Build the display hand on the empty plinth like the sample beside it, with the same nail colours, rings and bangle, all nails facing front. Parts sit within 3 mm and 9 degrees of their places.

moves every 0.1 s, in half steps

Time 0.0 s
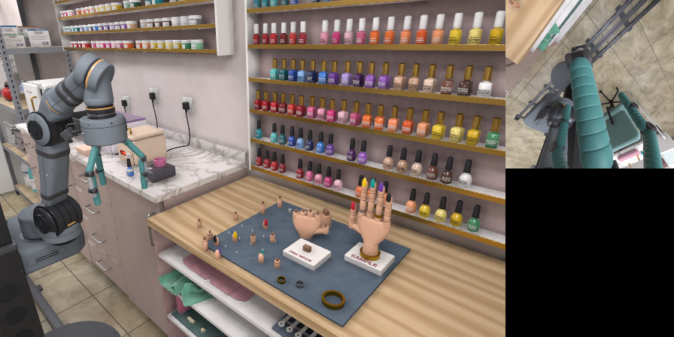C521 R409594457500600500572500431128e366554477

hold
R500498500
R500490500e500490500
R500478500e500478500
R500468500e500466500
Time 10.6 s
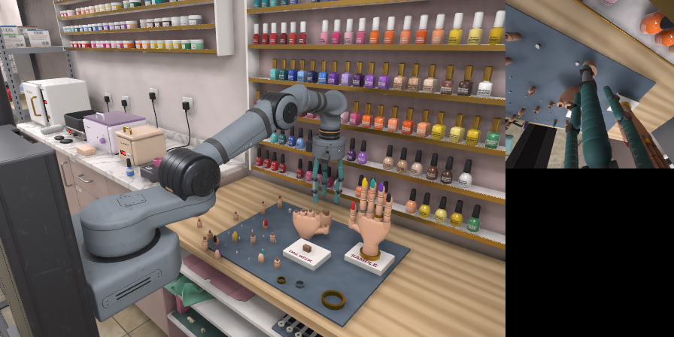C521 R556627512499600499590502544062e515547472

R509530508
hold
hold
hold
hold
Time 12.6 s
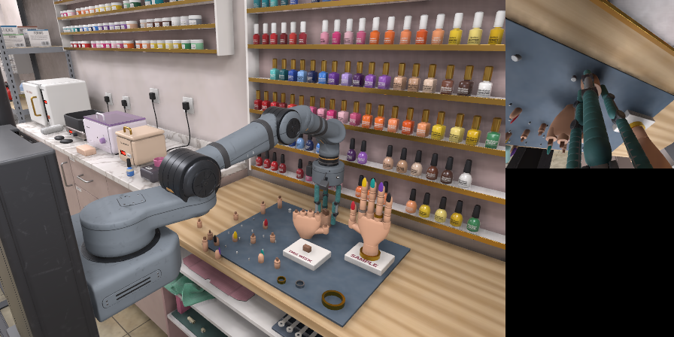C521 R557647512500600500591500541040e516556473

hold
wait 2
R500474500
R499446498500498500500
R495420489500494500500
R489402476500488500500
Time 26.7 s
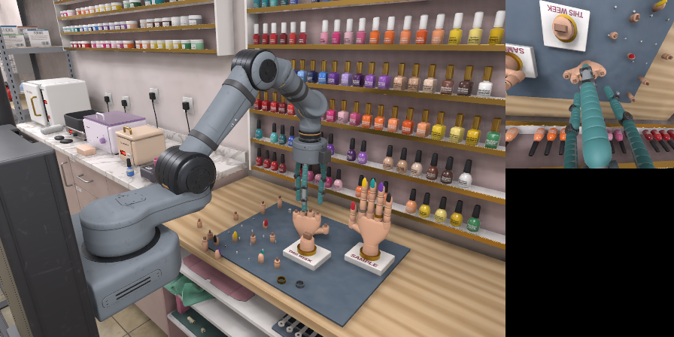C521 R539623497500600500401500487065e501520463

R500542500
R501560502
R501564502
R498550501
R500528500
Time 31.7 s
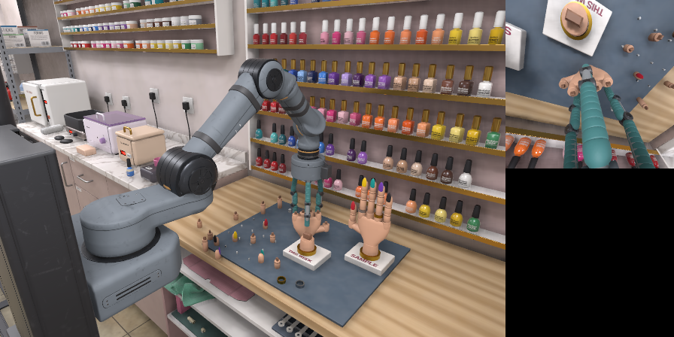C521 R539637497500600500408500460065e504525466

R500516500
R500504500
R498502501500500500464
hold
hold
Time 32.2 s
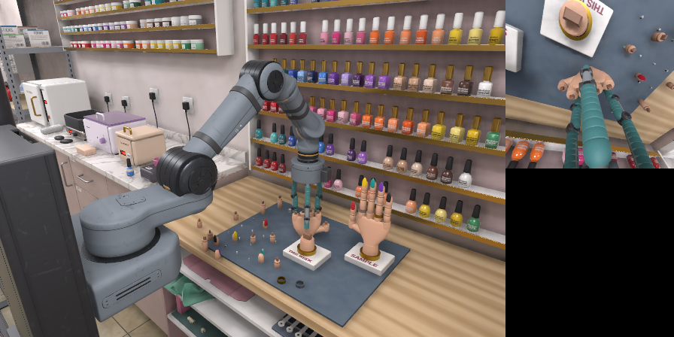C521 R539638497500600500408500460056e505526466

hold
hold
hold
hold
hold
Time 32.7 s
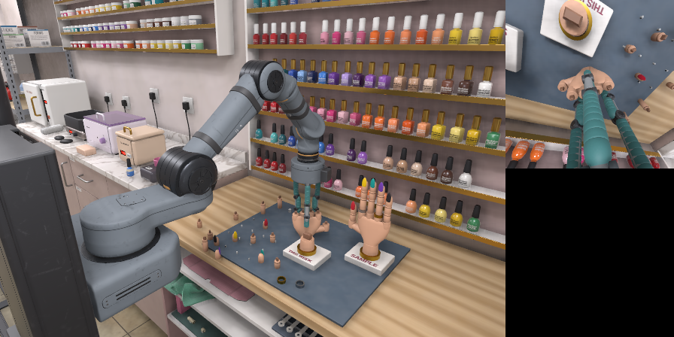C521 R539638497500600500408500460040e505526466

hold
hold
R499476498500496500500
R501452496500486500500
R499440490500456500500
R499442484498426501500
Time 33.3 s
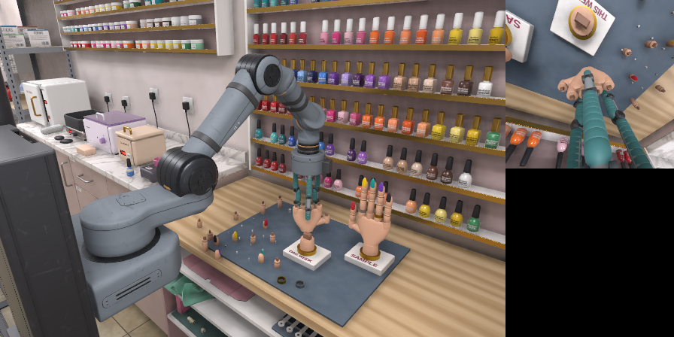C521 R539631496501600500413501451039e503521463

R500448477498408501500
R501456473499400502500
R498462470499396502500
R497466468500396500500
R498472465500396500500
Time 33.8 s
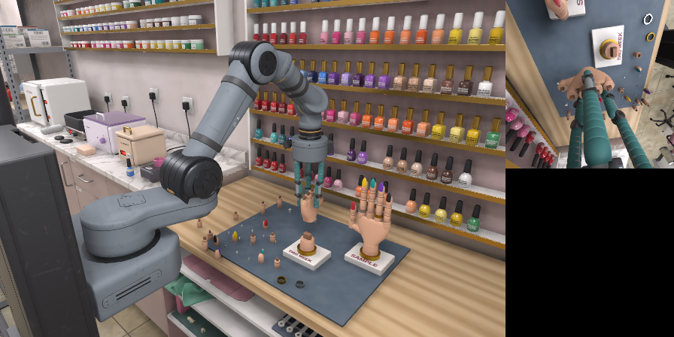C521 R538618488501600501495501400039e500514453

R497474461498396501500
R499478459498396501500
R498482455498398501500
R497488453498404501500
R496494451498412501500
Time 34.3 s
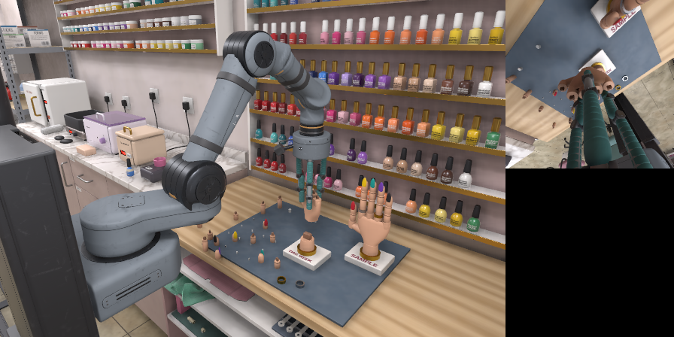C521 R538612476501600501580500440039e498510442

R498502457499428502500
R498508465499448502500
R498508480498472501500
hold
hold
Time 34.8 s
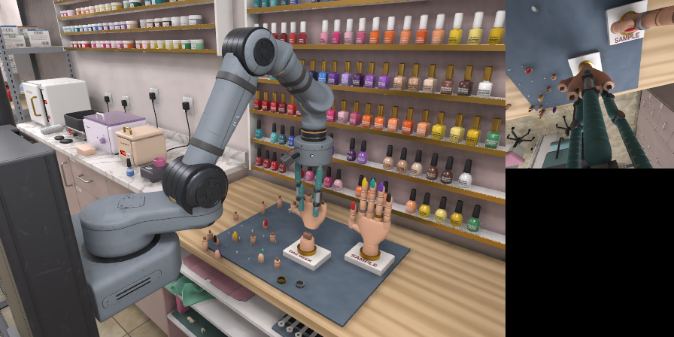C521 R537613469500600500597500477039e498509437

hold
R490508493
R480518487502500501500
R483520490
R493516498
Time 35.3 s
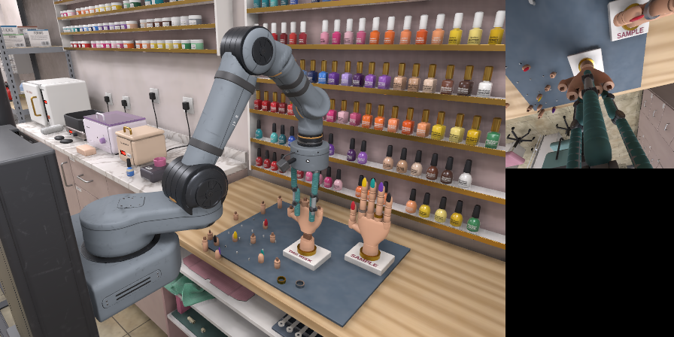C521 R534617467500600501597500477039e498508436

R501514502
R501514502
R500514500
R498516501
R499518502
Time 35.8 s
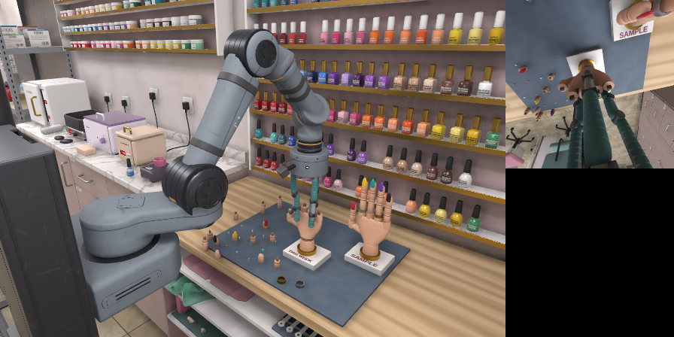C521 R534621467500600500597500477039e499509437

R501514502
R501506502
hold
hold
R501504502500500500519
